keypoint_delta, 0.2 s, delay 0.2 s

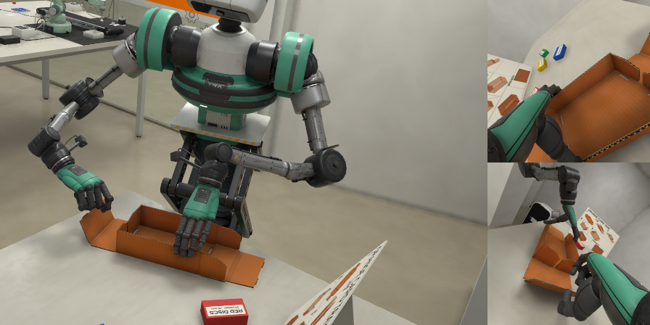R -273 719 1180, 29 94 -17, 83 -34 -45, 17, tips 17 26 104, 17 72 108, 6 44 74, -10 40 66, -22 40 59. L -30 727 1130, 0 100 2, 25 -2 97, 96, tips 16 36 107, 22 -130 107, 4 -131 108, -13 -131 105, -31 -125 84. Base. Camera 772, 6 41 91, 99 -14 0

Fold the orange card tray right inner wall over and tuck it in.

R466504515533492483544467476t500491504i499505500m500500500r500501500l500500500 L501511503499504490501495490t505490506i500502501m500500501r500500499l500499499 B500500500
